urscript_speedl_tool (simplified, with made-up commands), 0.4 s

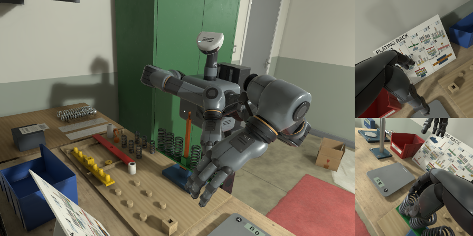R 162 415 667, 22 97 -10, -38 -1 -93, 33, tips 17 20 124, 26 69 126, 6 69 125, -13 41 57. L 99 313 425, -16 97 21, 80 0 60, 96, tips 17 13 122, 29 -106 123, 6 -107 125, -18 -107 121. Camera 1486, 2 38 93, 100 -6 0

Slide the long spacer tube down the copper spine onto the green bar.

right: speedl(in_tool([-0.010, 0.007, -0.088, 0.00, 0.01, -0.01]), a=5)
right: rq_move(108)
right: set_thumb([0.000, -0.023, 0.000])
right: set_index([0.003, 0.030, -0.002])
right: set_middle([0.000, 0.028, 0.000])
right: set_ring([0.000, -0.004, 0.018])
left: speedl(in_tool([0.000, 0.000, 0.000, 0.00, 0.00, 0.00]), a=5)
left: rq_move(0)
left: set_thumb([0.000, 0.000, 0.000])
left: set_index([0.000, 0.000, 0.000])
left: set_middle([0.000, 0.000, 0.000])
left: set_ring([0.000, 0.000, 0.000])
